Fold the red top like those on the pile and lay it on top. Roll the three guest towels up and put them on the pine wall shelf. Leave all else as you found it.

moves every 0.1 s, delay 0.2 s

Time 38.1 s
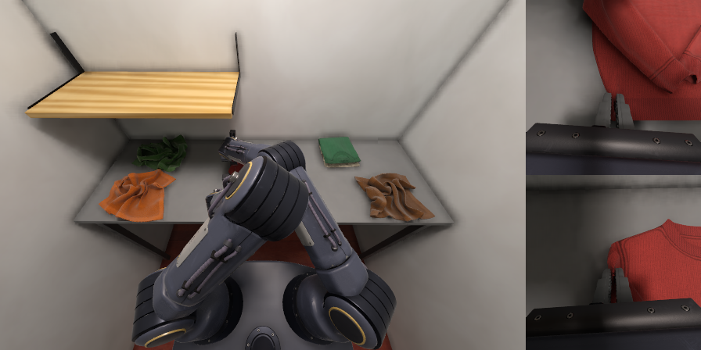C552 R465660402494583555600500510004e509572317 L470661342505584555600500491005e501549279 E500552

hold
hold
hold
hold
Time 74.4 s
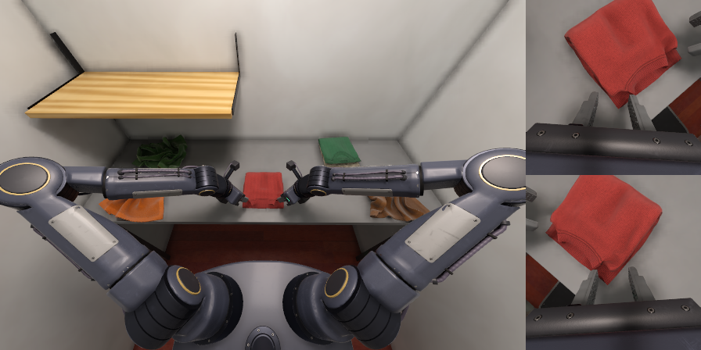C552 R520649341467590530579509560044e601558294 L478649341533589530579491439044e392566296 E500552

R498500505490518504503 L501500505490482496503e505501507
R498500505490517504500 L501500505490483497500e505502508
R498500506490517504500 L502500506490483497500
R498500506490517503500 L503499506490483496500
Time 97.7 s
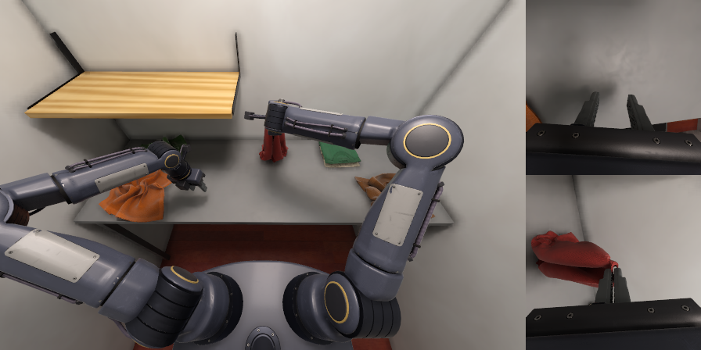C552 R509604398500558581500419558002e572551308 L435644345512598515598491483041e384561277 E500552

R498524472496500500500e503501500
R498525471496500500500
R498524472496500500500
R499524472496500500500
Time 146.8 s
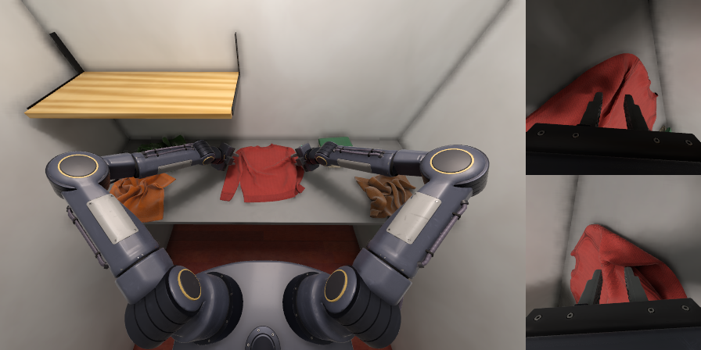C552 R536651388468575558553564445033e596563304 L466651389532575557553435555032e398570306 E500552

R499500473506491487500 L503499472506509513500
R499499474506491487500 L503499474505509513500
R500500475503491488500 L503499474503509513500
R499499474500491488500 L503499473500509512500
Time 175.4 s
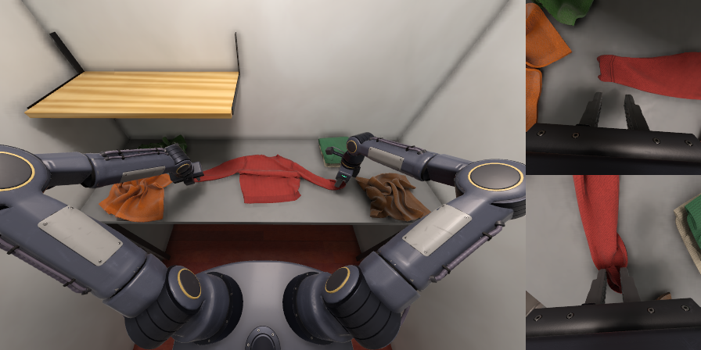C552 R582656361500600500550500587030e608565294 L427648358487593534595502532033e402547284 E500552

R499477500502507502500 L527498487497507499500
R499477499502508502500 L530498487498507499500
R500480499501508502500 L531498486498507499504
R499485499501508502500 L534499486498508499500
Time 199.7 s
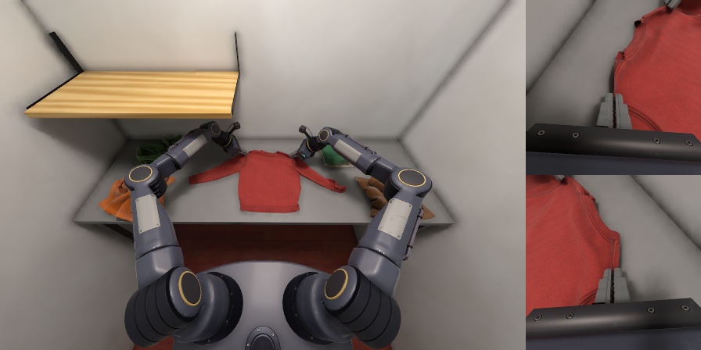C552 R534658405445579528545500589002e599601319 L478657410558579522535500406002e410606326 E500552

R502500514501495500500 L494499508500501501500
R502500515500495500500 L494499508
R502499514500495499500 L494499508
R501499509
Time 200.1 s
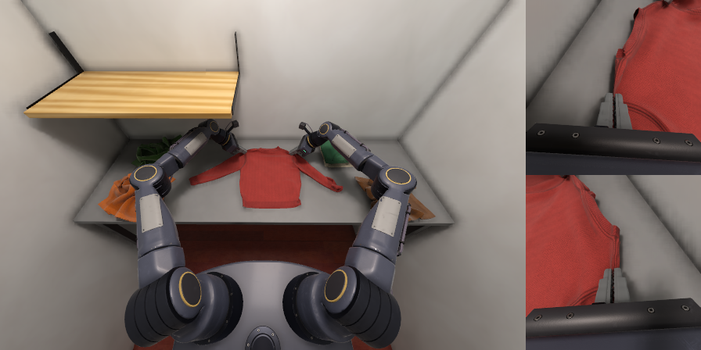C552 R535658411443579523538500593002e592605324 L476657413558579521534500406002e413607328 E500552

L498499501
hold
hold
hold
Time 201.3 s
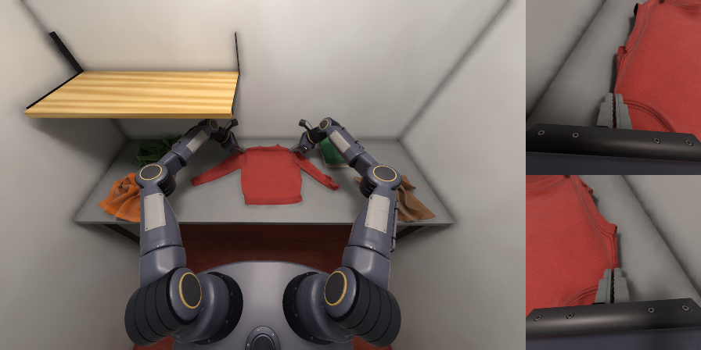C552 R536658415443579521534500594002e589606326 L475658415558579521534500406002e415608329 E500552

R504502499500500500522 L503502499500500500522
R503501499 L502501499
hold
hold
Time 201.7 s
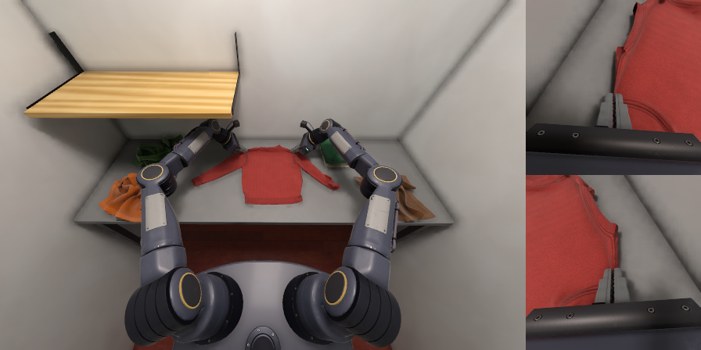C552 R538660415442579521534500594002e589607326 L477659415558579521534500406004e416608329 E500552

hold
hold
hold
hold
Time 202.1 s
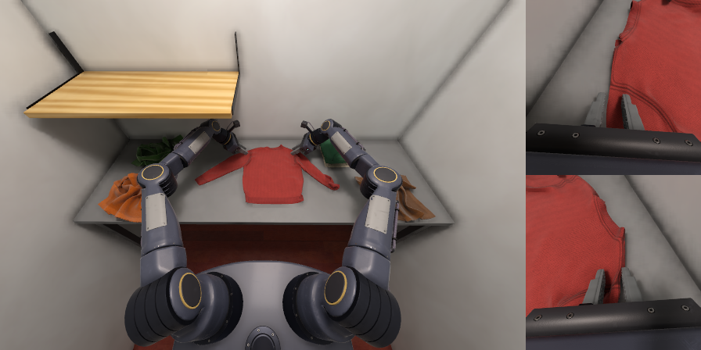C552 R538660415443579521534500594024e589607326 L477660415558579521534500406024e416608329 E500552

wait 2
R500498499 L500498499
R502494498 L498494498
R504489497e502499499 L496489497
R506486497 L494486497
R506486497 L494486497
R505486497 L494487496
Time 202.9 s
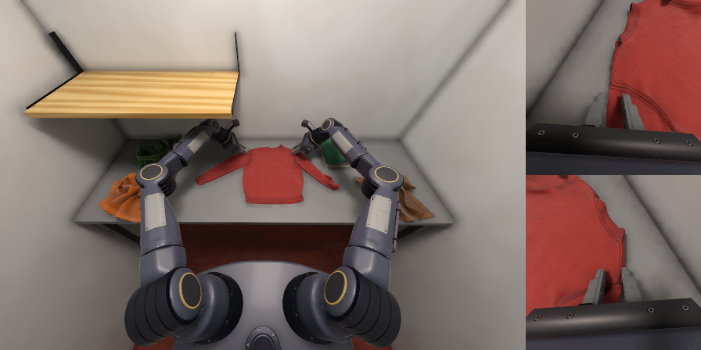C552 R539657414443579521535500594024e590606325 L475656415557579521534500406024e415607328 E500552

R505487495 L494487496500499500500e494499496
R506489490499505499500 L489490492501493500500e480495489
R507493483498511497503 L484496486501486499503e468490483
R508495478497514496500 L480498482500481499500e463484476
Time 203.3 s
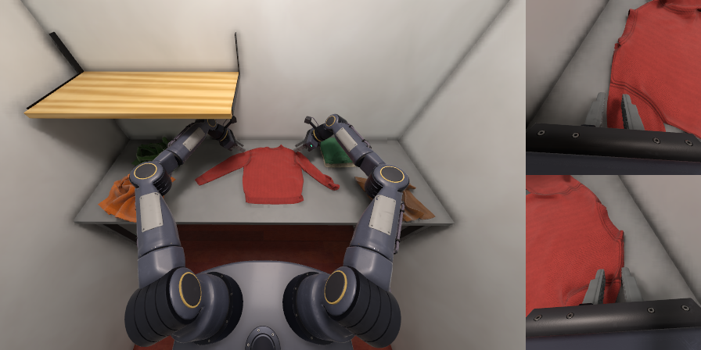C552 R541652413443579522535500594024e593603323 L473652414557579522535500406024e410604326 E500552

R507496477497514497505 L481499481500481499505e469482477
R508497479497514497500 L481500482501481500500e474479477
R509497479497514497500 L480500483501481500503
R509496480497513496500 L481498483500481499500
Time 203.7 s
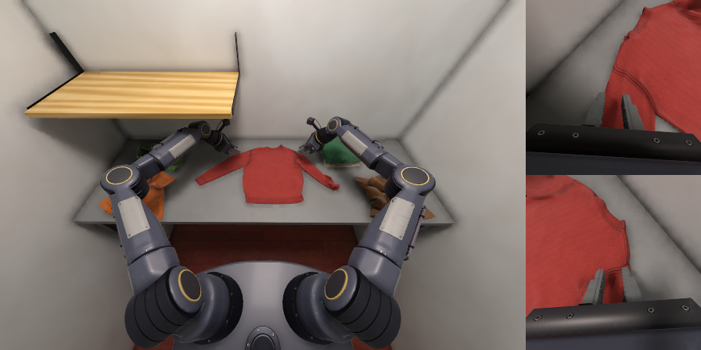C552 R544650405451583529552501585029e603593314 L465652407550578536558500418029e396596316 E500552

R510497479497513496503 L481499483500481499500
R509497480497514497500 L481499484500481499500
R510497481497514497500 L481500484500481500504
R510497482497514497500e500479488 L481500484501481500500e507464487
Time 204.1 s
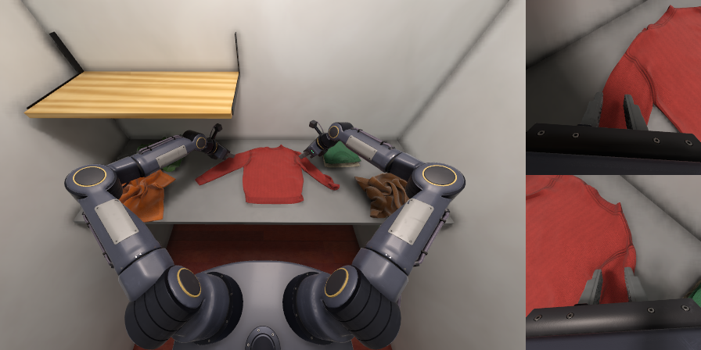C552 R548649397462586534568501573032e606582308 L457652400539578549578501437031e392583308 E500552

R511497482497514496504 L481500484501480499500
R511498482496514496500 L481500485500480499500
R511498483496513497500 L482499485500481499500
R511498483496513498500 L482499485498483499500
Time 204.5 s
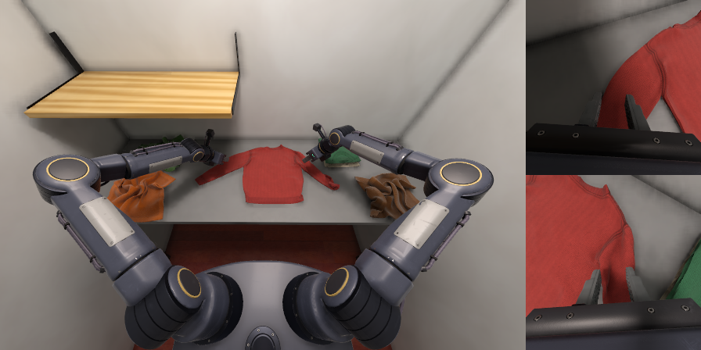C552 R552648390473589537581500558036e605572303 L449652394525577559592500461035e396568303 E500552

R511498483496512498500 L482500485497484499500
R511498483495512499500 L481501485496484499500
R512499484495512499500 L483501485495485499500
R513499483495512499500 L483501484495485499500
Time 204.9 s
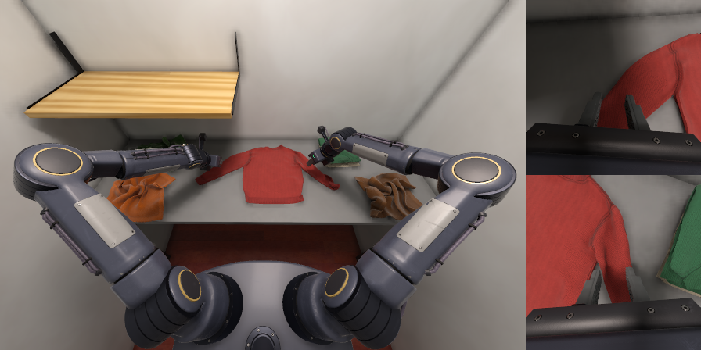C552 R557648383483592535591501542036e604565299 L442652389511578561599499483035e399560299 E500552

R513498484496512499500 L482501484495485500500
R514499484495512499500 L482501485496485500500
R514499485495512499500e500493493 L483500486496485499500e499497496
R513499485495512499500e500494494 L484501486495486499500
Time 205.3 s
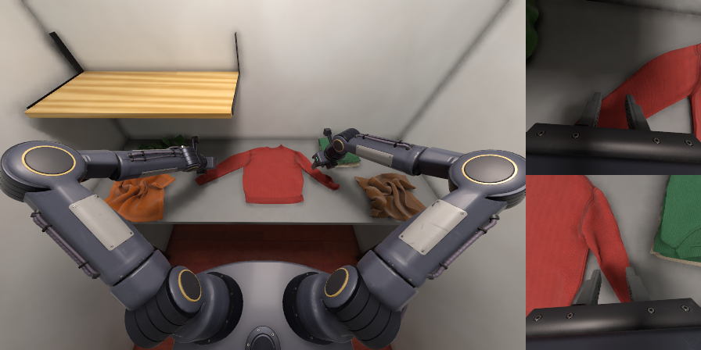C552 R563648376490595531597502524036e602560295 L434653382498583556600498507035e400557297 E500552

R514499485496512499500 L484501486495486499500
R515499486496512499500 L484501486496486500500
R516499486495512499500 L483501486496485500500
R515499486495512500500 L484501487495485499500
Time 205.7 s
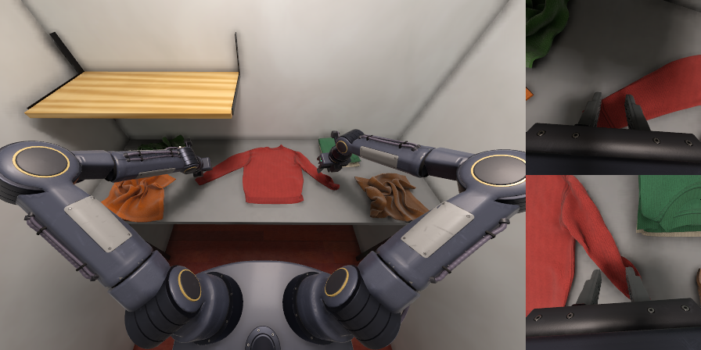C552 R568648371496596527600502509036e602557292 L428653377489586550597497525035e400555295 E500552

R515499487495513499500 L484501487495485499500
R516499487495512499500 L485501487496486500500
R515499489496511499500 L486501488496486500500
R511500492497507500500 L491500493
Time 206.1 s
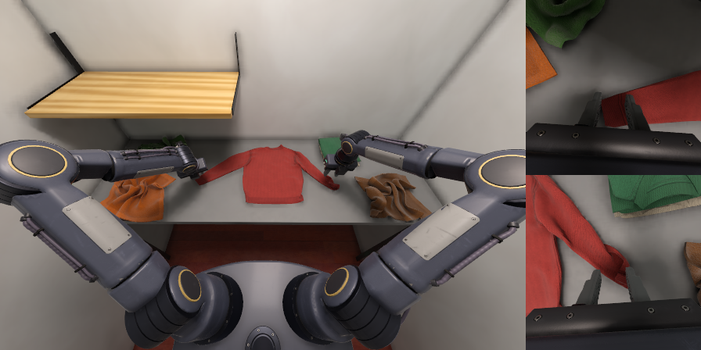C552 R574648366501598520600501491036e601555289 L421654372480589542589499545035e401554294 E500552

R503500496499503500500 L496500497499496500500
R500499499
L500499499500500500500
hold
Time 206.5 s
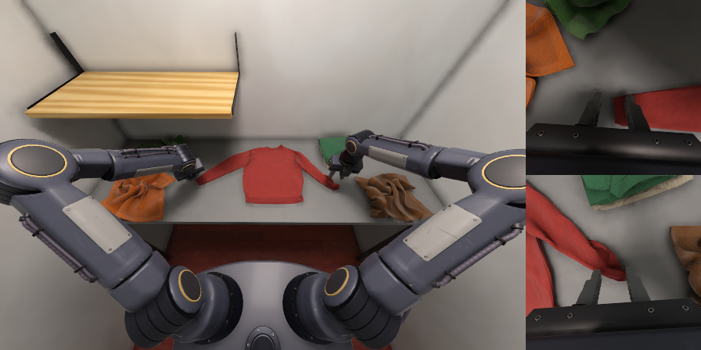C552 R578648364503599517598500483036e601554289 L418654370476590537584500554035e401554294 E500552

hold
R499500500499492499500 L502500500
R498500500498485499500 L504500500500499500500
R498500500497482499500 L504500500500498500500
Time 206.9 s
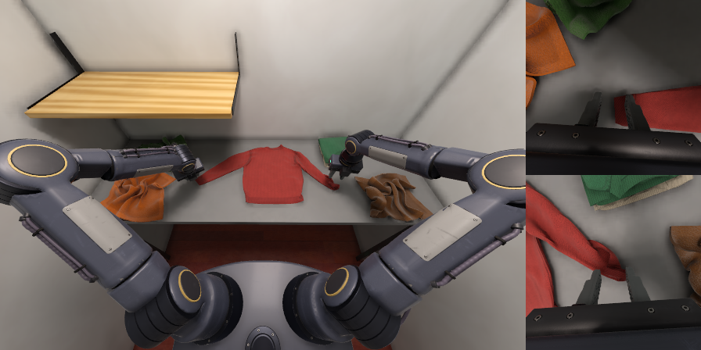C552 R578648364503599517599499486036e601554289 L419654370476590537584500554035e401554294 E500552

R498500500497481499500e507510504 L504499500
R498501500498481499500 L504499500500498500500
R499501500498481499497 L504499500
R499501500497481499500 L504500500500498500500
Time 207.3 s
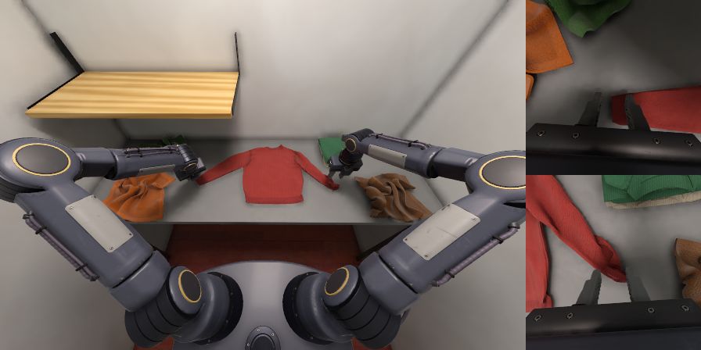C552 R577648364500599513599498513036e604558290 L420654370475590536583500556035e402554295 E500552

R499501499497481498500 L503500499
R498502499498481498500 L503500499500499500500
R498502500498481499500 L502500499500499500500
R499502500497481499500 L503501500500498500500
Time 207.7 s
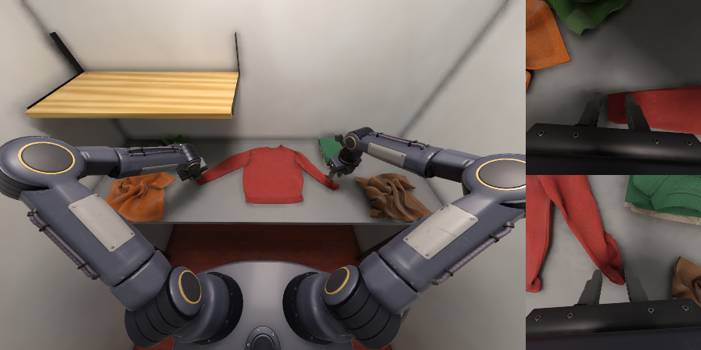C552 R576649364499600509592497539033e605560292 L422654370475590535581500558035e403554296 E500552

R500503499497481499500e505511506
R499503499498482499500 L502500500500498500500
R500503499498482499500 L501500499
R499503499498481498500 L501500499501498500500
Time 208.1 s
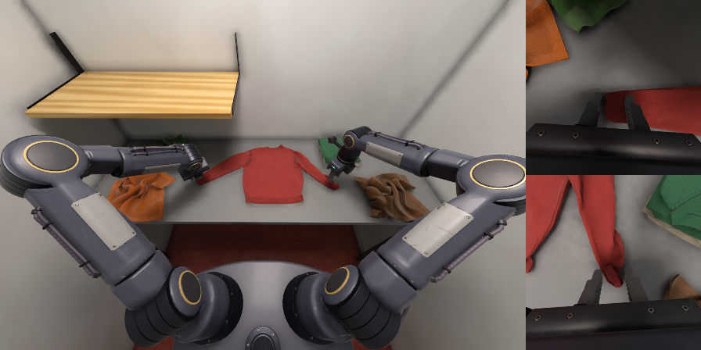C552 R576650365498600505578498563033e606564294 L422655371474590535580500560035e404555298 E500552

R499504499497481498500 L501501499
R500504498497481499500 L501501499500498500500
R500505498498482499500 L500502499
R500506499499489499500 L500503499
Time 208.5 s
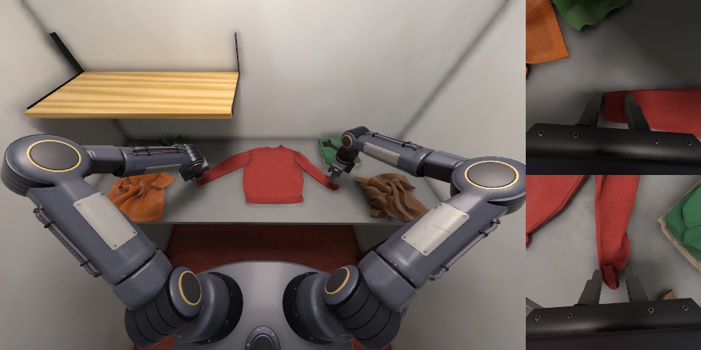C552 R576652364500600501561499579033e607567297 L423655371473590535579500561035e404555299 E500552

R499509499e503509504 L500506499
R500511499 L500510499
R500512499500500500500 L500511499e496509506
R500509499 L500508499
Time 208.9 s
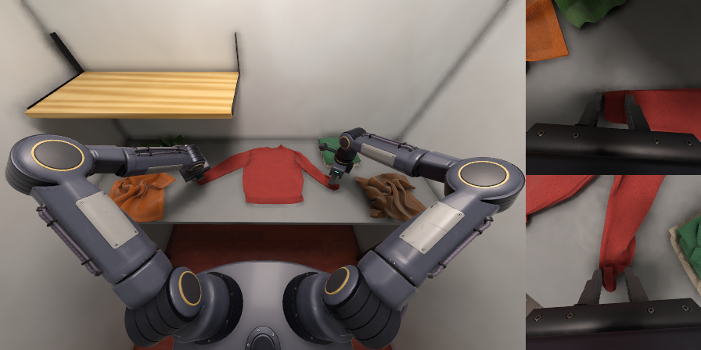C552 R576656364500600500550500587033e608570298 L423658371473590534578500562035e404556300 E500552

R500508499 L500506499
R500506499500500500497 L500505499
R500505499500500500504 L500504499500500500496
L501502500
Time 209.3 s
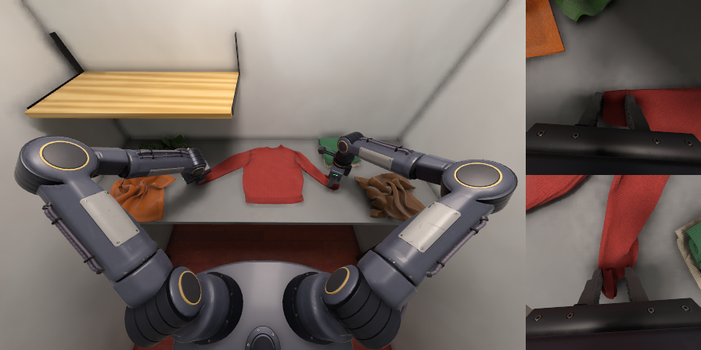C552 R576660364500600500550500587033e608571299 L423661371472590534578500562035e403559302 E500552

R500500499500500500490 L502502501500500500490
L502502501
R500499500500500500494 L502502501500500500490
L500502500499500500494
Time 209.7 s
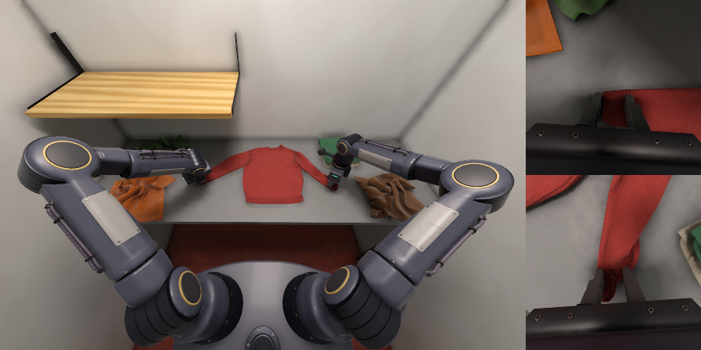C552 R576660364500600500550500587023e608572299 L424661371473590535578500562028e404559302 E500552

R499499499500500500495 L501502500499500500490
L501502500
R499499499500500500494 L501502500500500500493
R500499499500500500494 L502502500500500500493
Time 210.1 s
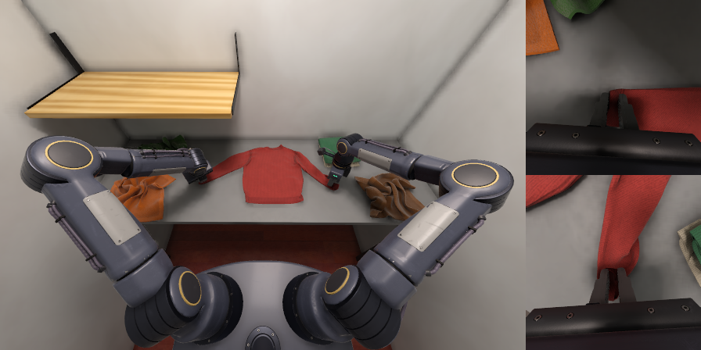C552 R576660364500600499550500587012e608572299 L424661372473590534578500562014e404559303 E500552

R500499499500500500495 L501502500
hold
hold
hold
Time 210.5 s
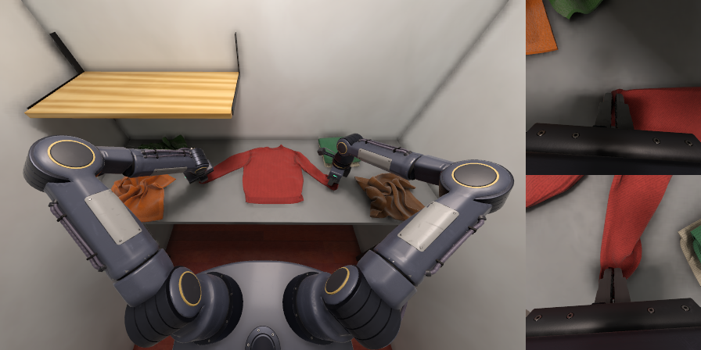C552 R576660364500600499550500587002e608572299 L425661372472590534578500562005e404559303 E500552

R500499500501501500500 L500501500
R501495500501505500500 L501499500
R503491499500510500500 L501497500
R504488499500512500500 L501495500
R504487499500512500500 L501493500
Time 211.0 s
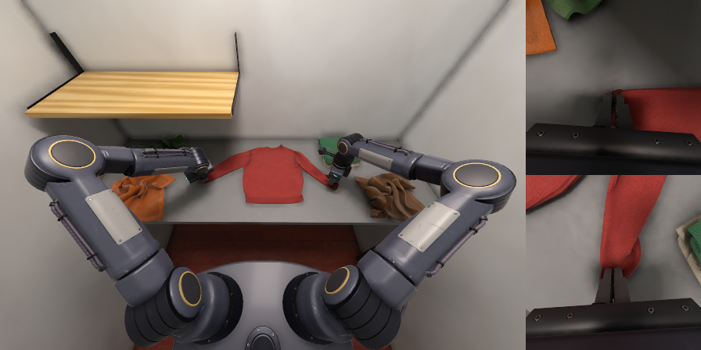C552 R577659364500600500555500583002e608570298 L425661372473590534578500562005e405559303 E500552

R504487499500512500500 L501493500500500500495
R504488499500512500500 L501493500
R502493499500508500500
hold
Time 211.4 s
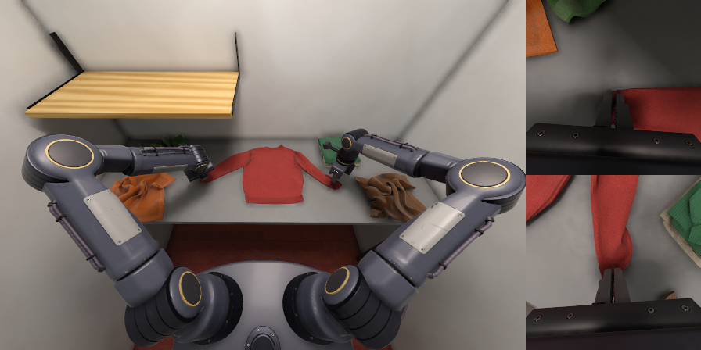C552 R579653364500600500570500571002e607567297 L426658373473590534578500563005e405558302 E500552

L500499500
hold
hold
hold
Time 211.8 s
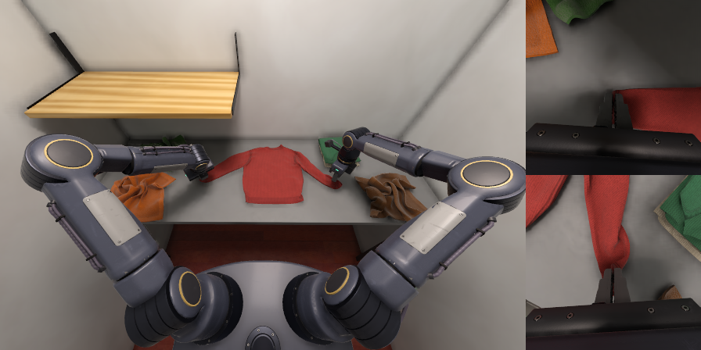C552 R579653364500600500571500571002e606567296 L426658373473590534578500562004e405558302 E500552

R498493499501500499500
R496487498502499498500
R494483498503499498500
R494484498503499497500e497492496
R493484498503500497500
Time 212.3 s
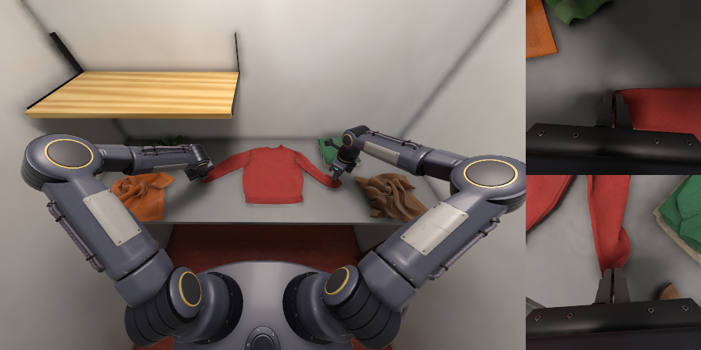C552 R577649364502600502570497571002e605564295 L426658373473590534578500562004e405558302 E500552

R491483497503500497500
R488482497503499497500
R486482497504499496500
R485483497504499496500
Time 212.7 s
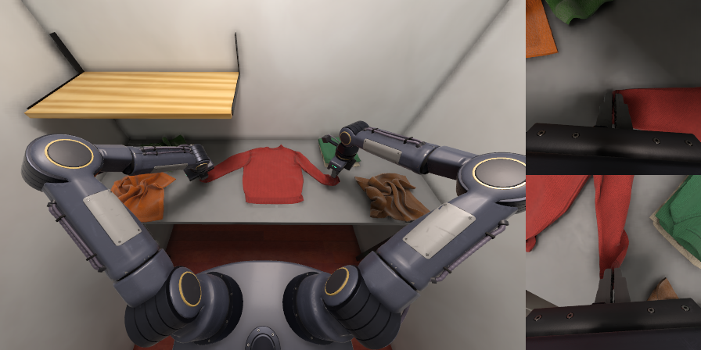C552 R574643363506600507569491572002e603559293 L426658373473590534578500562004e405558302 E500552

R483483496504499496500
R480484496504499496500
R479485495505499495500
R476487495505499495500
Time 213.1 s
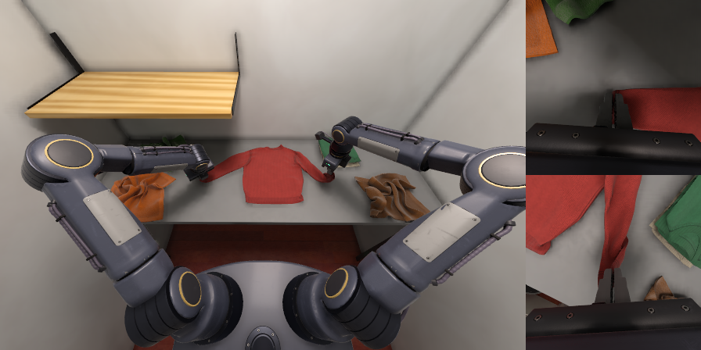C552 R567636362512598512567483572002e599554291 L426658373473590534578500562004e405558302 E500552

R474488494505499495500
R472491494505499496500e488495505
R471492494506499496500e488497507
R471495494506499495500
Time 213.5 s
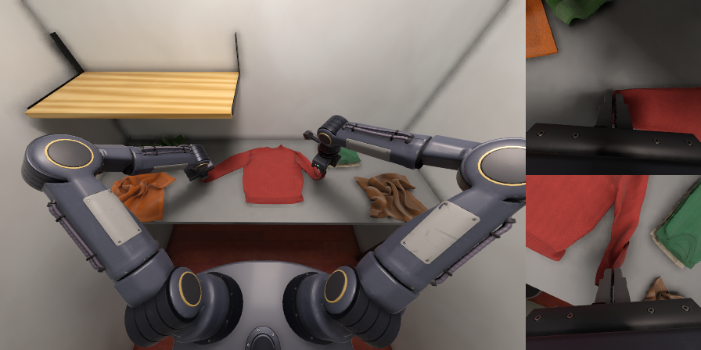C552 R556631360519596520565473571002e593550292 L426658373473590534578500562004e405558302 E500552

R469497494506498495500
R469501494505498495500
R468504494505499495500
R470506494505499495500
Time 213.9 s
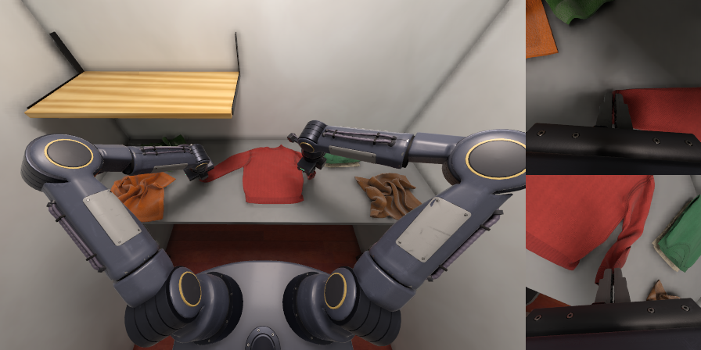C552 R542631358526592528561462570002e587548296 L426658373473590534578500562004e405558302 E500552

R471508494506499496500
R472511494506498496500e479507521
R473513494505499496500e478510523
R475515494505499495500
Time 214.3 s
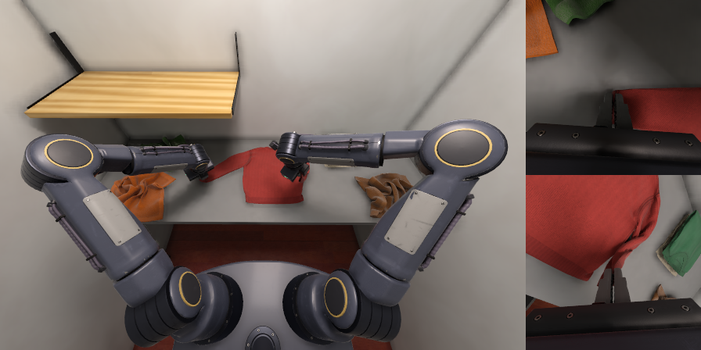C552 R532634356530589535557454568002e578550304 L426658373473590534578500562004e405558302 E500552

R477515495505499496500
R479517495505498496500
R482517496505499496500
R485518496505499496500
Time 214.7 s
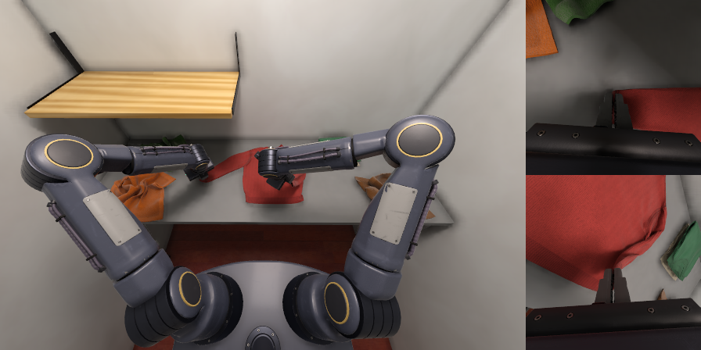C552 R521641354535583542553445565002e568553312 L426658373473590534578500562004e405558302 E500552

R487517497504499497500 L500499499
R488518497504499497500
R490517497504499497500
R493516497504499497500e484514512
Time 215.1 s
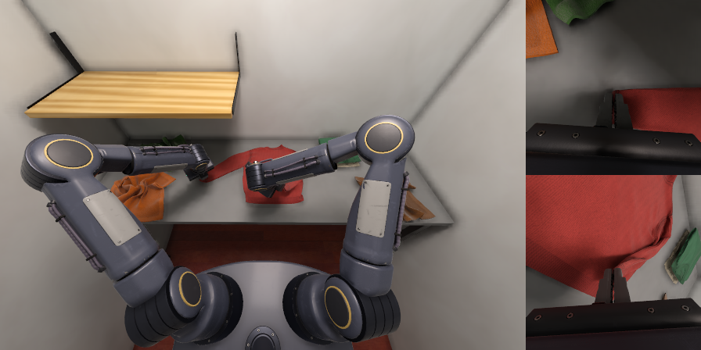C552 R516649353539579548549438562002e558558318 L426658373473590534578500562004e405558302 E500552

R494516498503499498500
R495516498503500498500
R496514499503500498500
R498508499
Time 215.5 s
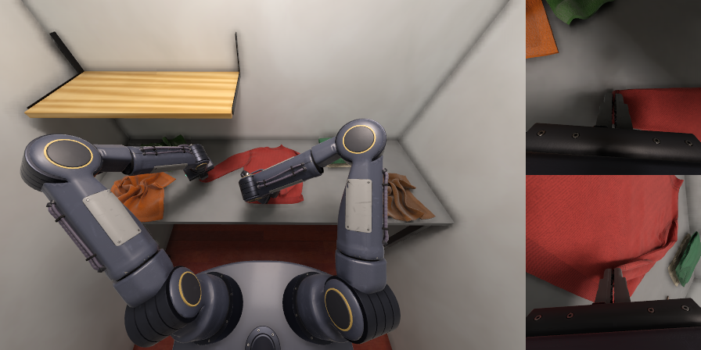C552 R513656353541575552546434559002e552563322 L426658373473590534578500562004e405558302 E500552

hold
hold
hold
hold
hold
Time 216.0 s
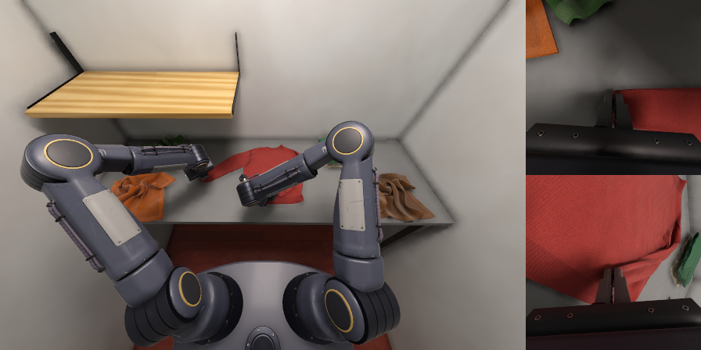C552 R513657353542574552546433559002e550565323 L426658373473590534578500562004e405558302 E500552

R501499499
hold
hold
R501500499500500500524
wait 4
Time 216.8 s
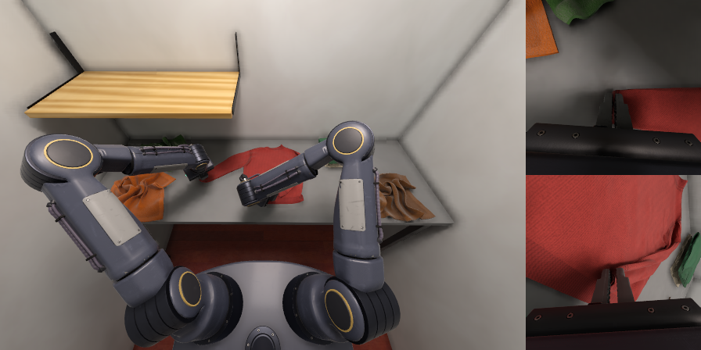C552 R513657353542574552546433559023e550565323 L426658373473590534578500562004e405558302 E500552

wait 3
R500499499
R499497497
R497494494
R493488490
R490484488
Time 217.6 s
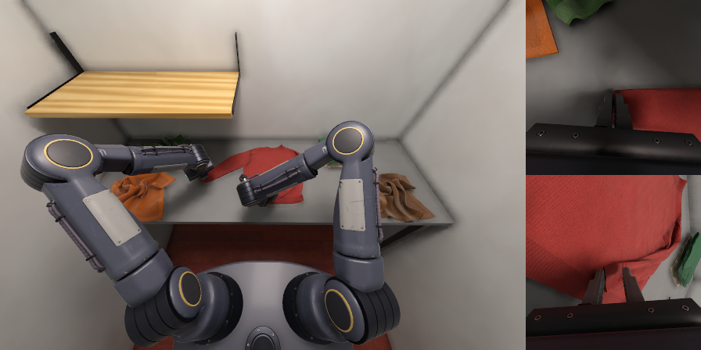C552 R512657352542574552546433559026e549564323 L426658373473590534578500562004e405558302 E500552

R491481489
R494482491
R498484493
R500485495
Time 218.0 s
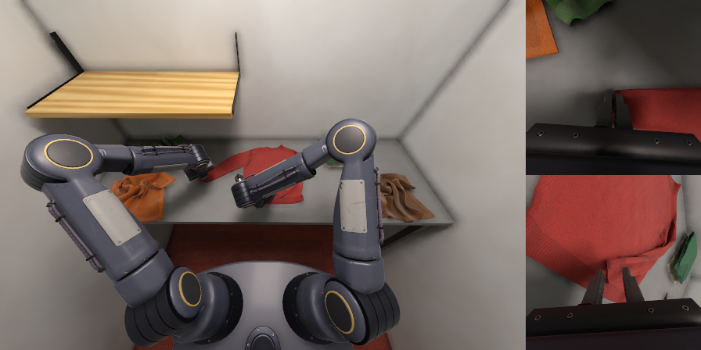C552 R509650348542574552546433559026e548560320 L426658373473590534578500562004e405558302 E500552

R505486498498504504500e514494496
R510488501497508508503e524495495
R518490505496511511500
R525490507496512511500
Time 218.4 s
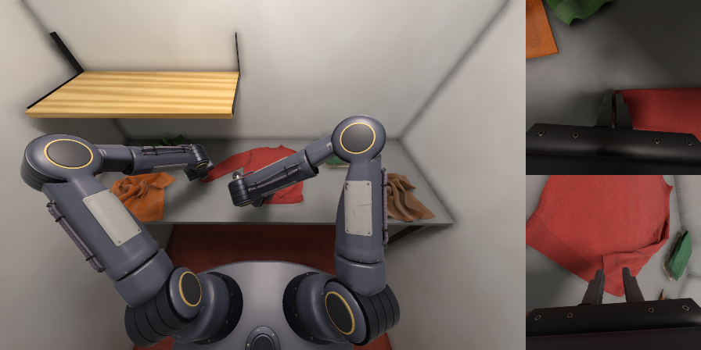C552 R510645347541577550550436558026e553557318 L426658373473590534578500562004e406558302 E500552

R532489508496511511500
R536490509496511511500
R538492509496511510500
R539493508496512510503e539495479
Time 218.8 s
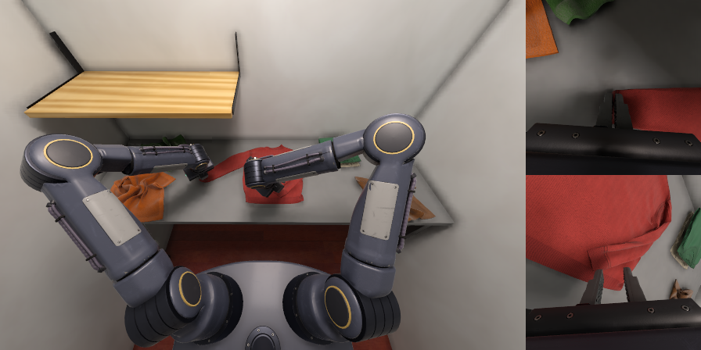C552 R522640350534586538570450551029e569553311 L426658373473590534578500562004e405558302 E500552

R537495505496511511500e537497479
R535497503497511511500e533497478
R532499501498510510500
R529500499500509510500
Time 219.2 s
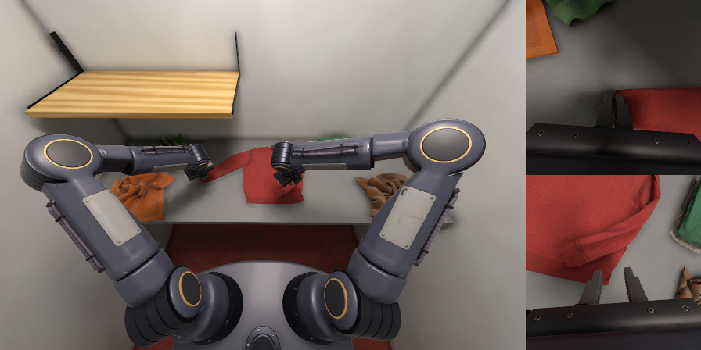C552 R537638353526592528584464541032e583551302 L426658373473590534578500562004e405558302 E500552

R528500498501509511500
R528500498501509510500
R528500498501509510500
R527500497501509510500
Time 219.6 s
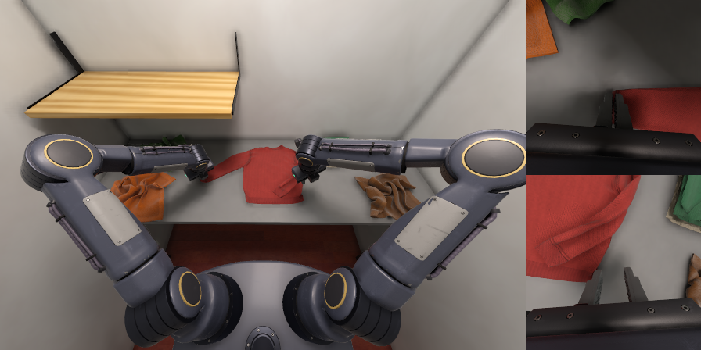C552 R548639353516595525593477529032e592548291 L426658373473590534578500562004e405558302 E500552

R527501496501509510500e516498476
R526501496501509510500
R527502495501509510500
R525502494501509510500
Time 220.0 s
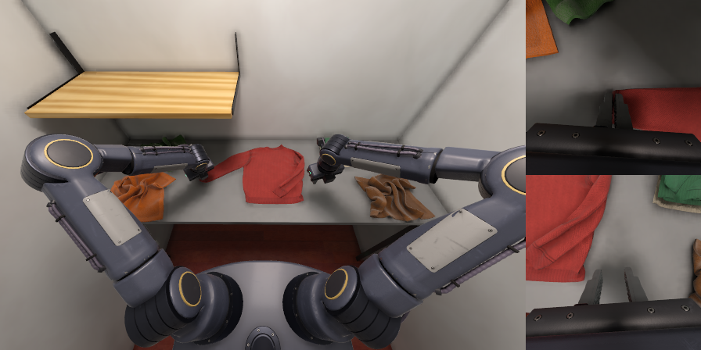C552 R558639352506597525598489518032e598547281 L426658373473590534578500562004e405558302 E500552

R516501495
hold
R500499499500500500500
hold
